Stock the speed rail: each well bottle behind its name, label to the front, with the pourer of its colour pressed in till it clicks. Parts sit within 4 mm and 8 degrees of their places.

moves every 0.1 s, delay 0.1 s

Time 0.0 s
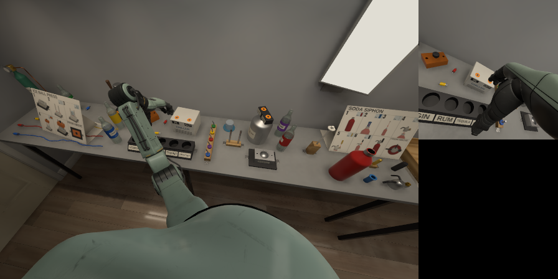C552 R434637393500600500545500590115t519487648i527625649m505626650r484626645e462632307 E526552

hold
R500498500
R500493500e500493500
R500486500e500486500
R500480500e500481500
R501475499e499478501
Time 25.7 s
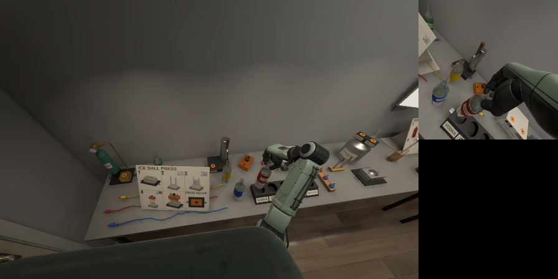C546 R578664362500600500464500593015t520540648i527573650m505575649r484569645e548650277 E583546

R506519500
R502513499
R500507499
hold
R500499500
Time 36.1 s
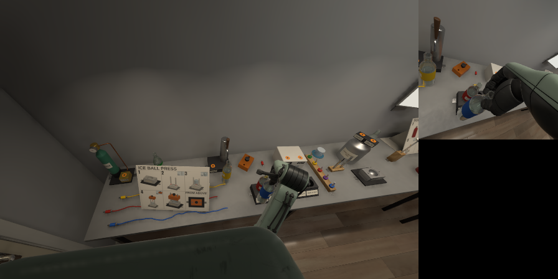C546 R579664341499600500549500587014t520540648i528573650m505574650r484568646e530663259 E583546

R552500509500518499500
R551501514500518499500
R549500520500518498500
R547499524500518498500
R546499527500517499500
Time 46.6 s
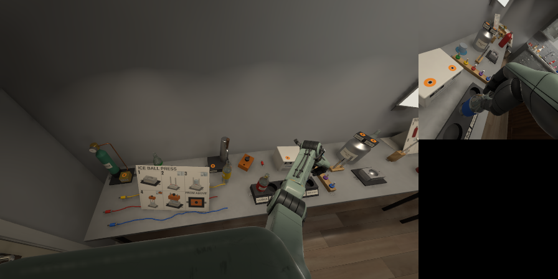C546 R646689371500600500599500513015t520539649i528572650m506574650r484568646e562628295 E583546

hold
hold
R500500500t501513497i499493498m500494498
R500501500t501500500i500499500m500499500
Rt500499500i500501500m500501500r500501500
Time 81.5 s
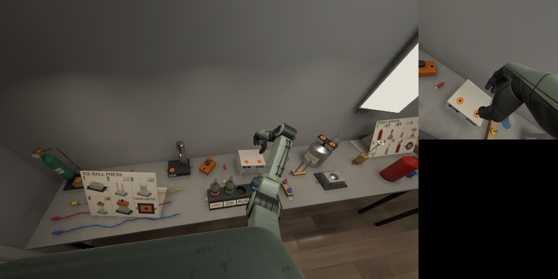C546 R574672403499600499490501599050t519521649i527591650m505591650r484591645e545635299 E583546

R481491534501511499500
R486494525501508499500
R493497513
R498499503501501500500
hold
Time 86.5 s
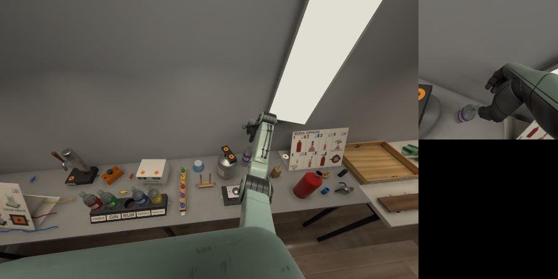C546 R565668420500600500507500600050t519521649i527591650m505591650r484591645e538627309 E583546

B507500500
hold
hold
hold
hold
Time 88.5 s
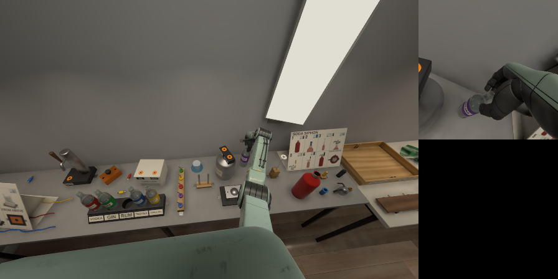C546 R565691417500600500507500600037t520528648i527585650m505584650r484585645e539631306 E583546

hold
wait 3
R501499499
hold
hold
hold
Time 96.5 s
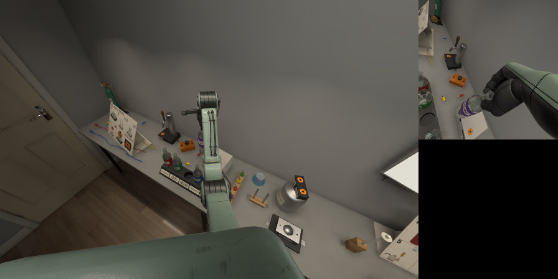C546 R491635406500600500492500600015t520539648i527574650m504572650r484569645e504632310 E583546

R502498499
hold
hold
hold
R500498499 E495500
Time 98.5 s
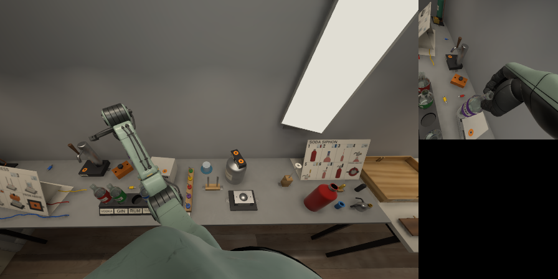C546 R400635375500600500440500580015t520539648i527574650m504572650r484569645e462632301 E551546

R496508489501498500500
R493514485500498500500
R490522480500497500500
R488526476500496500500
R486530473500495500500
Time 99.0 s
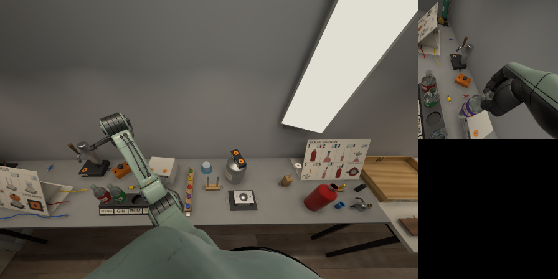C546 R396642368500600500437500578015t520539648i527574650m504572650r484569645e462637295 E551546

R484533470500494500500
R485533468500494500500
R487531468500495500500
R491527472500496500500
R495525477499496500500
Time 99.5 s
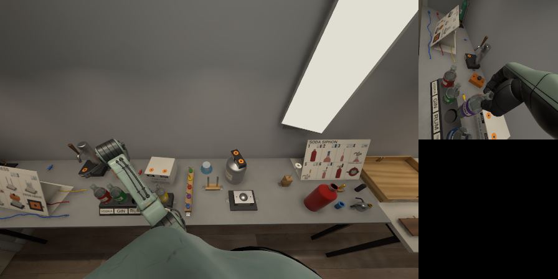C546 R388661352500600501429500571015t520539648i527574650m504572650r484569645e465647282 E551546

R498522484
R500519491500499501500
R500514496
R500508499
hold
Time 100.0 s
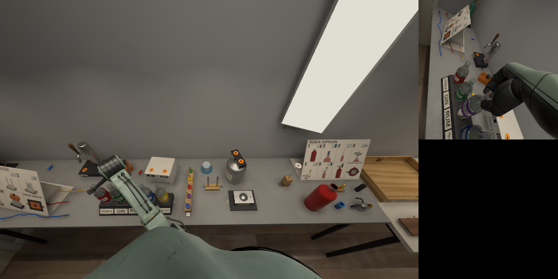C546 R386673345500600500427500568015t520539648i527574650m504572650r484569645e469652275 E551546

R501499499
Rt500522492
hold
hold
R500498500m502491495
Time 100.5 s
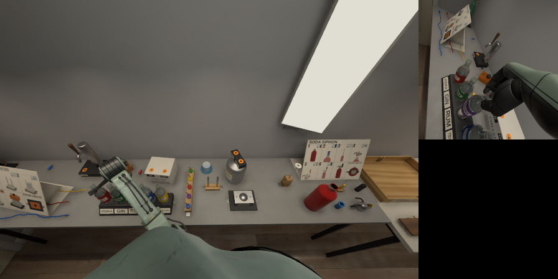C546 R386674344500600500427500568015t519539648i527574650m504572650r484569645e470653275 E551546

hold
hold
hold
hold
hold
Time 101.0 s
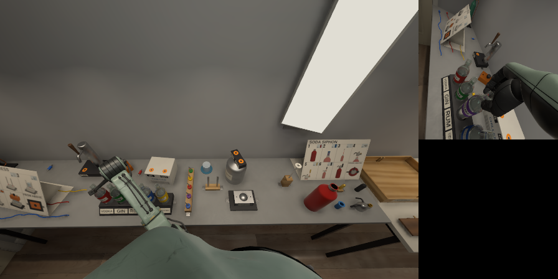C546 R386674345500600500427500568016t519538648i527573650m506573650r484569645e470653275 E551546

R500498498t502522492m500491496
hold
hold
hold
R501501500
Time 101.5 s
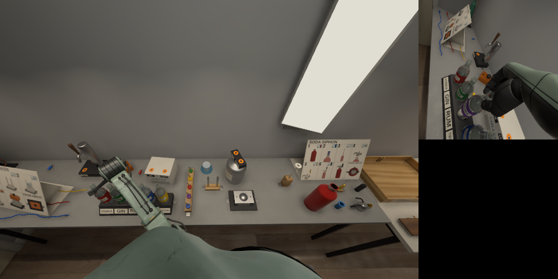C546 R386674344500600500427500568016t519538648i527573650m506573650r484569645e470653275 E551546

R502505500500501500500
R502507499
R502507499500502500500
R501511499t503522492
R501514499
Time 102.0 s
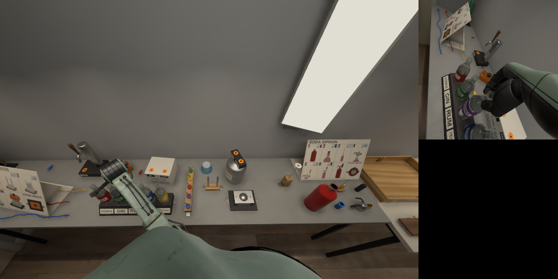C546 R387677344500600500428500569016t519538648i527573650m505573650r484569645e471654274 E551546

R501508500
hold
hold
R500504499
R500502499
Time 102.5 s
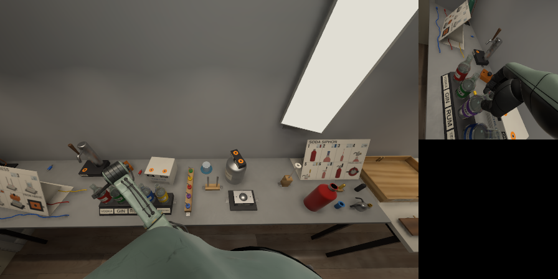C546 R386680345499600500428499570015t519538648i527573650m505572649r484569645e471654273 E551546

R501494498
R501486499
R500486500
hold
hold
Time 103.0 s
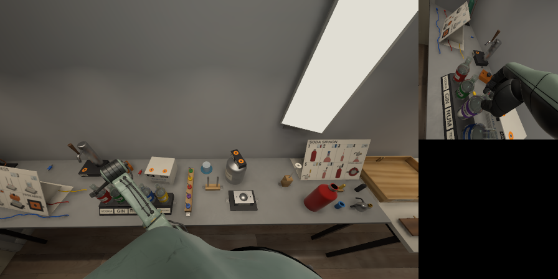C546 R387677344500600500428500570016t520538648i527573650m505572649r484569645e471654273 E551546

hold
R500498500
hold
hold
hold
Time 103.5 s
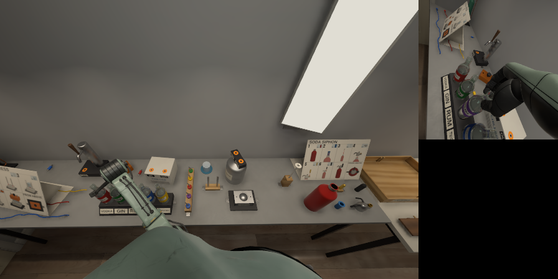C546 R387677344500600500428500570016t520538648i527573650m505572649r484569645e471654274 E551546

R500498501
R499499502
R498500503t503522493m500492497
R498502503
R500507502
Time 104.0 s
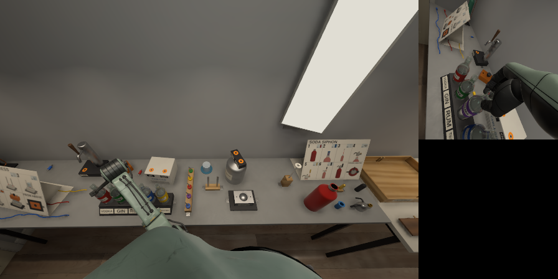C546 R386677345500600500428500570016t520538648i527573650m505572649r484569645e470653274 E551546

R501512500
R501510499
R501509498500500499500
hold
hold
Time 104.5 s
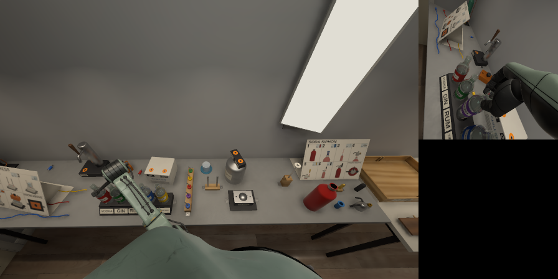C546 R385679346499600501428499570015t520538648i527573649m505572649r484569645e469653275 E551546

R500500499
R500491498
R500491500
hold
hold
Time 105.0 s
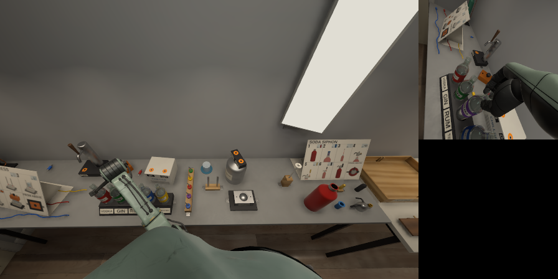C546 R386677345500600500428500570015t520538648i527573650m505572650r484569645e470653274 E551546

hold
hold
hold
hold
R502498498500499500500
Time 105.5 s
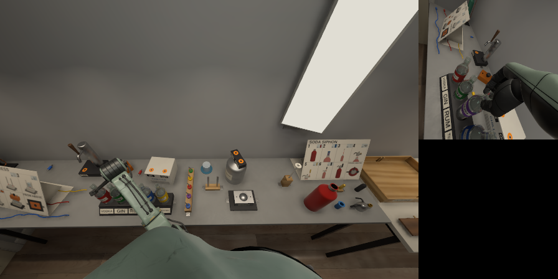C546 R386677346500600500428500570015t520538648i527573650m505572650r484569645e470653275 E551546

R504499497
R505500497500499500500
R504502497
R502508498
R501513499
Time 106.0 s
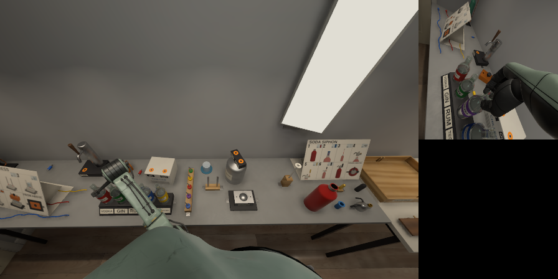C546 R387678345500600500427500568015t520538648i527573650m505572650r484569645e471654274 E551546

R501509499
hold
hold
R500508499
R500518500
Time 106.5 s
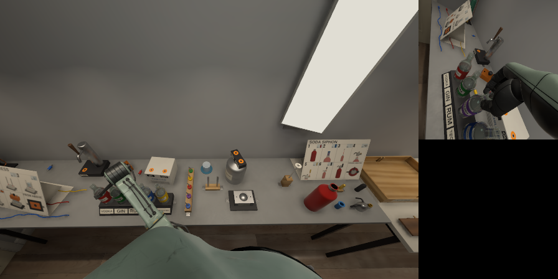C546 R388682344500600500427500568015t520538648i527573650m505572650r484569645e472655273 E551546

R500518500
R500511500
R501504499
hold
hold
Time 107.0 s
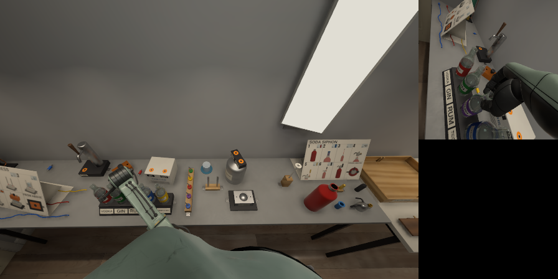C546 R388689344500600500427500568015t520538648i527573650m505572649r484569645e474656271 E551546

hold
hold
hold
R500501499t501512497i499492498m501496499
Rt500499500i500499500m500499500
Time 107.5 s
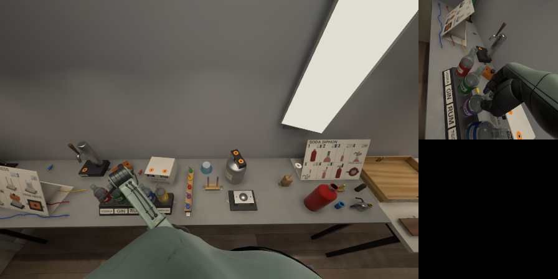C546 R388689344500600500427500568015t520538648i527573650m505572649r484569645e474656271 E551546

Ri500501500m500501500r500501500
hold
R500500500t500500499i500501500m500501500r500502500
R501498500t500499500i500501500m500501500r500502500
R501490500t500495500i500505500m500506500r500506500
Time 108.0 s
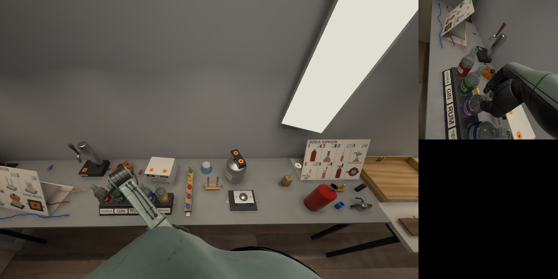C546 R387689344500600500427500568019t520536648i527575650m505573650r484570645e474656271 E551546

R501482500500499500500t500492500i500510499m500509499r500510500
R502474501500498500500t500492500i500510500m500510499r500510500
R506471502500496500500i500506500m500509500r500511500
R518475507500493500500m500504501
R531482512499491500500
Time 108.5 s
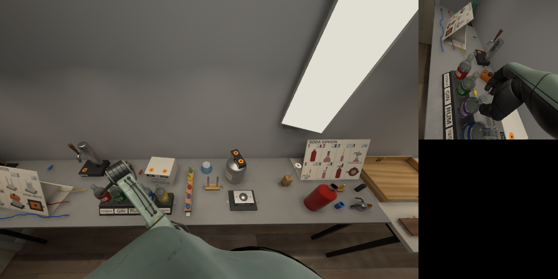C546 R388680345500600501425500567037t520528648i527585650m505583649r484581645e472655274 E551546

R541490515499491500500
R546496517500491500500
R548501516500491499500
R549505515499491499500
R548509513499490499500
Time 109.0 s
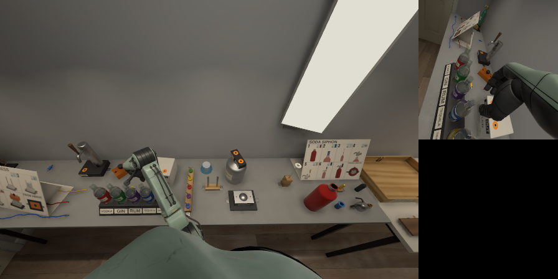C546 R411674352500600501414499552040t520527648i527586650m505586650r484586645e482656278 E551546

R547513510499490500500
R546519507500491500500
R544523505500491499500
R542527501499491499500
R540530498500491499500
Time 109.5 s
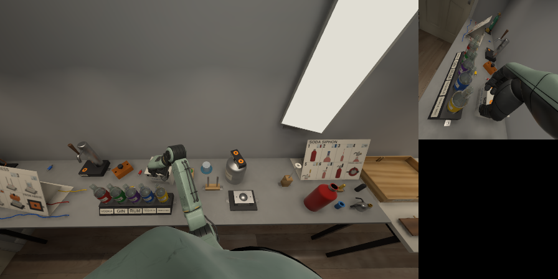C546 R437682357500600501406499535040t520527648i527586650m505586650r484586645e495659277 E551546

R538532495500492499500
R538532493500492500500
R537532491500491500500
R534533490500491499500
R528535491500491499500
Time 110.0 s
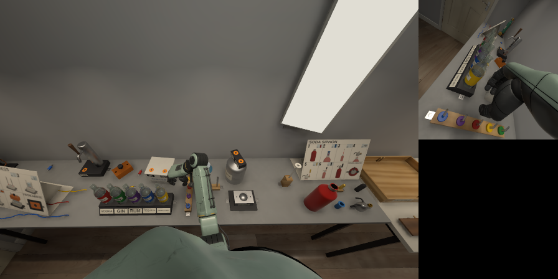C546 R458700354499600501402499518040t520527648i527586650m505586650r484586645e504663271 E551546

R520535492499491499500
R510530496499494499500
R503525499500497499500
R501523500
R500523500
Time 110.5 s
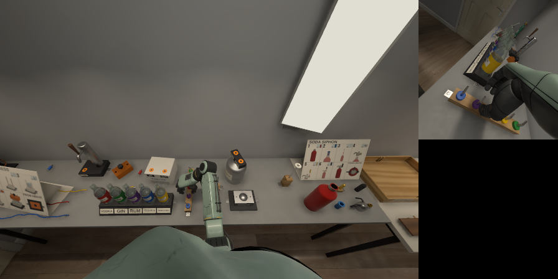C546 R468718351500600500400500505040t520527648i527586650m505586650r484586645e506663269 E551546

R500522500
R500522500
R500520500
R500517499
R500510499
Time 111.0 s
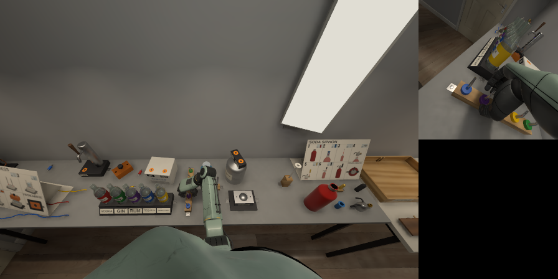C546 R468730351500600500400500505040t520527648i527586650m505586650r484586645e506663270 E551546

hold
hold
hold
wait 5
R500500501
hold
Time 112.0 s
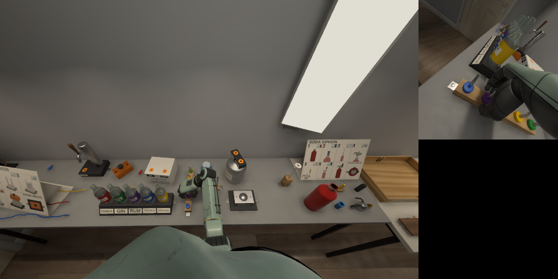C546 R468733351500600500400500505040t520527648i527586650m505586650r484586645e506663270 E551546

hold
hold
R500501501t500503500i500497500m500496499r500497500
R501501501t500504500i500496500m500494499r500495500
R501500501i500496500m500495500
Rt500503500i500496500m501500500r500495500
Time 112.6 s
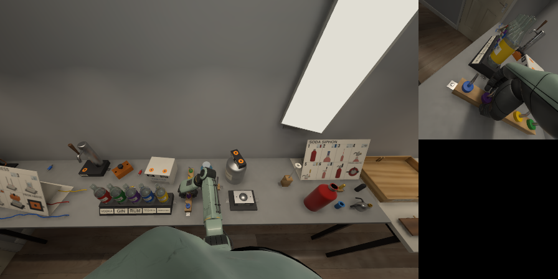C546 R468733352500600500400500505036t520529648i527584650m505583650r484584645e506663271 E551546

Rt500503500i500496500r500495500
Ri500496500r500495500
Rt499503500i500496500r500495500
Ri500499500r500495500
Rt500503500i500501500r500495500
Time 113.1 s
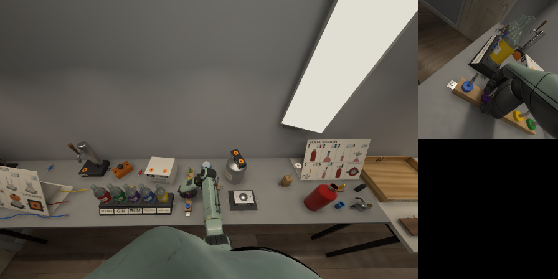C546 R468733352500600500400500505029t520533648i527579650m506584650r484576645e506663271 E551546

Rt500503500i500501500r500495500
Rr500495500
Rt500503500r500495500
Rr500495500
Rt500499500i500499500r500504500
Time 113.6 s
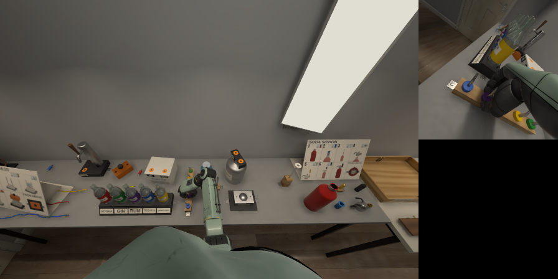C546 R468733352500600500400500505026t519536648i527580650m506584650r484568645e506663271 E551546

Rt501507498i500494498m500498499r500509500
Rt501513497i500490498m500496499
Rt501510497i500493498m500497499
hold
Rt501509498i499491498m500498500r500499500
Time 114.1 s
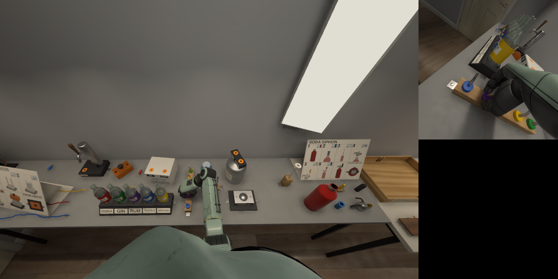C546 R468733352500600500400500505021t519539648i528579650m506581649r484576646e506663271 E551546

hold
Rt502510498
Rt502512496i500490497
Rt502515495i500488496m500498499
Rt502516495
